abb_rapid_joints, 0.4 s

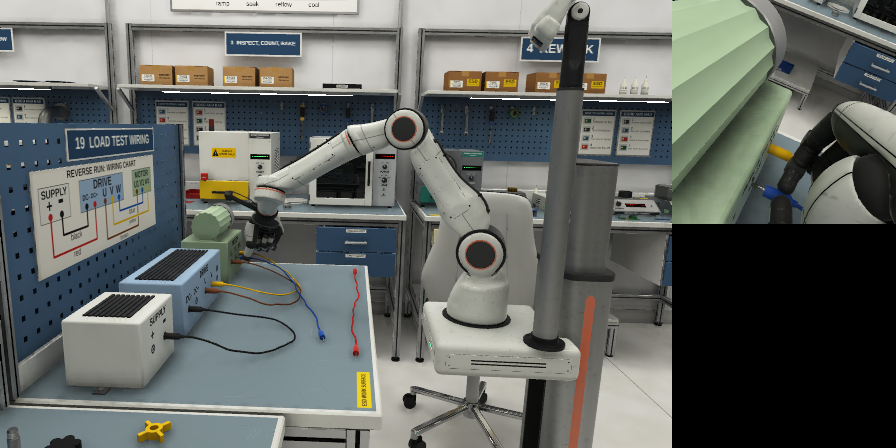R joints 13 28 93 -63 51 99, 720 -264 47, 29 0 -96, 3 -100 1, 0, tips 26 53 155, 27 78 157, 10 64 88, -14 61 79, -32 60 72. Torso joints 444. Base. Camera 357 1267 467, 6 -98 -19, -100 -6 2
MoveAbsJ [13.3,28.2,92.8,-62.6,51.0,99.2], vmax, fine, tool0;
g_MoveTo 0.0;
Set_thumb [26.1,52.7,154.6];
Set_index [26.5,77.6,156.7];
Set_middle [9.5,64.1,88.1];
Set_ring [-14.0,61.4,78.9];
Set_little [-31.6,59.6,71.6];
Set_torso [443.9];
Set_base [0.0,0.0,0.0];

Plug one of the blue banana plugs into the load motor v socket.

MoveAbsJ [13.3,28.5,92.2,-62.5,51.2,98.9], vmax, fine, tool0;
Set_thumb [27.9,63.8,148.7];
Set_index [28.1,68.0,151.4];
Set_middle [9.5,64.2,87.8];
Set_ring [-14.2,61.4,78.2];
Set_little [-31.0,59.6,71.9];
